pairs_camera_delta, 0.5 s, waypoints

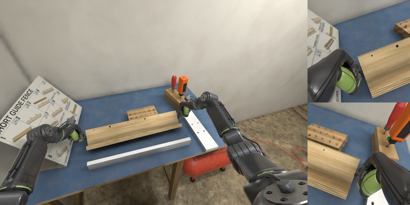R 148 87 844, -36 83 43, -29 -54 79, 0, tips 21 44 80, 17 49 125, 6 44 74, -10 40 66, -23 39 60. L -347 186 726, 42 67 61, 30 53 -79, 0, tips 21 -44 80, 17 -50 125, 6 -44 75, -10 -40 66, -22 -38 59. Base. Camera 1448, 0 -78 -63

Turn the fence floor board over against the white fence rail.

R: position x=-3 y=+10 z=-25 rotation rx=-0.1 ry=-1.0 rz=+0.6 thumb thumb_x=+0 thumb_y=+1 thumb_z=+0 index index_x=+0 index_y=+1 index_z=+1 middle middle_x=+0 middle_y=+0 middle_z=+0 ring ring_x=+0 ring_y=+0 ring_z=+0 little little_x=+0 little_y=+0 little_z=+0 | L: position x=+17 y=+8 z=-21 rotation rx=+0.4 ry=+1.0 rz=-0.4 thumb thumb_x=+0 thumb_y=+0 thumb_z=+0 index index_x=+0 index_y=+2 index_z=+0 middle middle_x=+0 middle_y=+1 middle_z=+0 ring ring_x=+0 ring_y=+0 ring_z=+0 little little_x=+1 little_y=+0 little_z=+1 | base forward=+0 left=+0 turn_left=+0.0
